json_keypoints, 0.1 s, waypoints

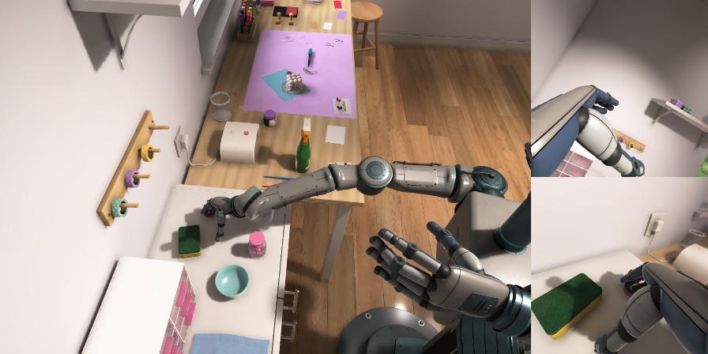R 789 17 32, 30 36 -88, 73 -68 -3, 93, tips 15 -10 122, 21 103 119, 5 107 123, -13 105 119, -28 102 98. L 317 238 570, 71 -70 -14, -69 -62 -38, 93, tips 15 10 122, 21 -103 119, 4 -105 123, -13 -106 119, -28 -102 98. Camera 423 567 1027, 21 -61 -77, -95 -32 0
{"right": {"points": [753.7, -26.1, 137.9, 748.1, 55.6, 33.5, 830.7, -21.6, 30.0], "thumb": [14.9, -10.1, 121.9], "index": [21.3, 103.4, 119.1], "middle": [4.7, 106.5, 122.7], "ring": [-12.5, 105.5, 119.4], "little": [-28.4, 101.5, 98.4]}, "left": {"points": [232.4, 321.8, 586.5, 278.3, 203.2, 548.6, 355.8, 273.4, 591.8], "thumb": [15.0, 9.8, 122.0], "index": [21.3, -103.4, 119.1], "middle": [4.0, -104.9, 122.9], "ring": [-12.6, -105.6, 119.4], "little": [-28.3, -101.5, 98.4]}}

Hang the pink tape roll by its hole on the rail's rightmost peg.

{"right": {"points": [724.1, -1.5, 142.1, 732.7, 83.2, 40.3, 797.1, -9.4, 31.6], "thumb": [14.8, -9.7, 122.0], "middle": [2.7, 102.5, 123.7], "ring": [-12.6, 105.3, 119.5]}, "left": {"points": [232.9, 322.0, 586.4, 278.7, 203.4, 548.6, 356.2, 273.5, 591.7]}}
